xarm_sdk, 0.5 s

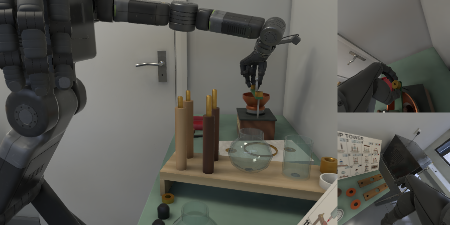R 288 -501 348, 0 0 -100, 50 -87 0, 96, tips 15 -12 123, 21 106 124, 4 106 125, -13 107 122, -28 104 102. L 587 339 185, -5 3 -100, 37 -93 -5, 25, tips 15 -26 124, 24 -66 125, 7 -67 125, -10 -41 56, -22 -41 51. Base. Camera 440 -759 377, -15 95 -26, 99 15 -3
right.set_servo_cartesian([288.4, -501.1, 348.0, -179.7, 0.0, 30.1])
right.set_gripper_position(850)
right.move_thumb(15.0, -12.0, 123.1)
right.move_index(21.1, 105.6, 124.2)
right.move_middle(4.0, 106.3, 125.3)
right.move_ring(-12.5, 106.7, 121.6)
right.move_little(-28.1, 104.4, 102.2)
left.set_servo_cartesian([587.2, 339.1, 184.9, -177.4, 2.0, 21.8])
left.set_gripper_position(222)
left.move_thumb(15.4, -26.4, 124.1)
left.move_index(24.2, -65.7, 125.1)
left.move_middle(6.5, -67.1, 125.2)
left.move_ring(-10.0, -41.4, 56.3)
left.move_little(-21.8, -41.4, 51.1)
base.move(0.0, 0.0, 0.0)

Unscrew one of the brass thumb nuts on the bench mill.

right.set_servo_cartesian([288.5, -500.6, 348.1, -179.8, 0.1, 30.1])
left.set_servo_cartesian([587.6, 339.9, 185.6, -177.6, 2.2, -11.5])
left.set_gripper_position(280)
left.move_thumb(15.0, -23.6, 123.9)
left.move_index(23.2, -69.7, 125.1)
left.move_middle(6.4, -69.9, 124.9)
left.move_ring(-9.9, -41.5, 64.6)
left.move_little(-21.5, -39.6, 57.7)
